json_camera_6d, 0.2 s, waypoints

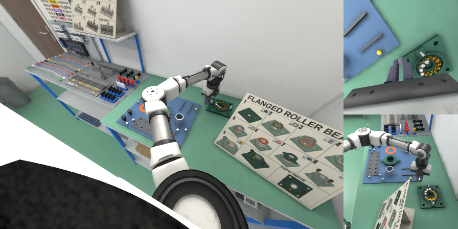R 229 -83 744, 0 64 77, 76 -50 42, 12. Base. Head 26 50. Camera 1436, 0 -64 -77
{"arm": {"position": [0.229, -0.083, 0.744], "rotation": [-0.654, -0.580, 0.485, 0.756, -0.503, 0.419], "gripper": 0.012}, "base": [0.000, 0.000, 0.000], "head": [0.451, 0.871]}

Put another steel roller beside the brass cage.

{"arm": {"position": [0.264, -0.080, 0.736], "rotation": [-0.770, -0.489, 0.409, 0.638, -0.592, 0.493], "gripper": 0.008}, "base": [0.000, 0.000, 0.000], "head": [0.449, 0.871]}
